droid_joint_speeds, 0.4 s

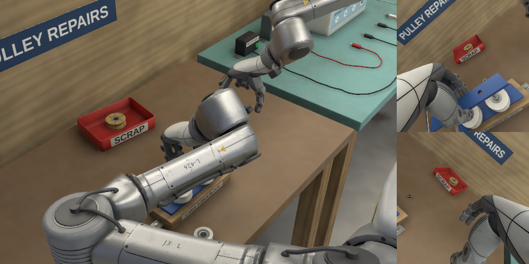R joints 109 78 -114 111 -104 40 -125, 598 -265 128, 0 1 -100, 99 16 1, 69, tips 12 8 134, 26 93 135, 7 94 136, -11 43 71. L joints 76 37 -72 128 47 -100 101, 563 -2 115, 0 0 -100, -100 0 0, 27, tips 15 -29 134, 26 -72 135, 7 -73 135, -11 -47 60. Torso joints 668. Base. Camera 12 628 861, 50 -61 -61, -77 -64 1

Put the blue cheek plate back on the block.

[0.01, 0.03, -0.05, -0.02, 0.03, -0.05, -0.08, 0.33, 0.000, 0.000, 0.000, 0.000, 0.000, 0.000, 0.000, 0.000, 0.000, 0.000, 0.000, 0.000, -0.02, -0.15, -0.09, -0.11, -0.10, 0.01, 0.05, 0.88, 0.000, 0.000, 0.000, 0.000, 0.000, 0.000, 0.000, 0.000, 0.000, 0.000, 0.000, 0.000, 0.005, 0.000, 0.000, 0.000]
